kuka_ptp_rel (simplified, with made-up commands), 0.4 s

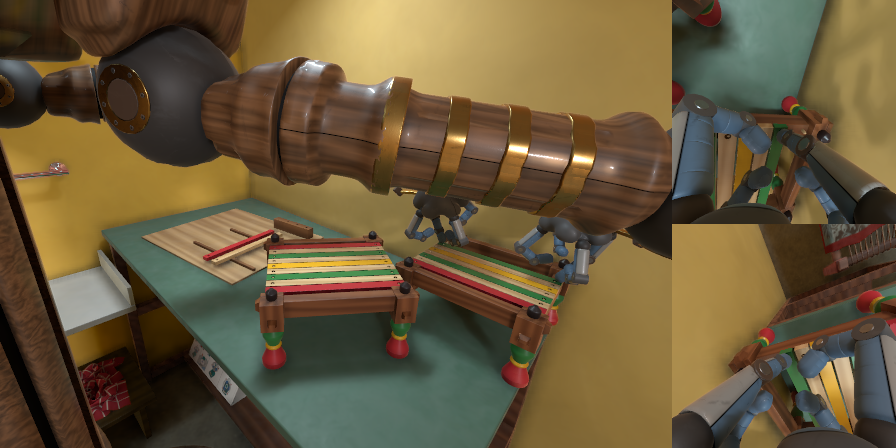R joints 77 84 -91 86 81 -81 -92, 672 -659 167, 14 -3 -99, -18 98 -6, 13, tips 0 2 177, 34 0 132, 0 34 132, -34 0 132. L joints -24 88 -100 52 74 -72 -53, 724 -385 168, 37 -8 -92, 64 74 20, 14, tips 0 -1 178, 34 0 132, 0 -34 132, -34 0 132. Torso joints 312. Base. Camera -127 -552 517, 80 47 -37, 52 -85 3

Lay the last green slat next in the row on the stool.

R: PTP_REL {A1 0.42, A2 3.27, A3 2.28, A4 2.49, A5 2.68, A6 -2.40, A7 0.71}
R: GRIP(16.7)
R: SET_thumb({thumb_x 0.0, thumb_y -1.3, thumb_z 1.2})
L: PTP_REL {A1 2.90, A2 4.27, A3 -0.14, A4 5.98, A5 2.46, A6 -2.34, A7 3.04}
L: GRIP(17.2)
L: SET_thumb({thumb_x 0.0, thumb_y 1.4, thumb_z 0.3})
SET_torso({t1 -6.2})
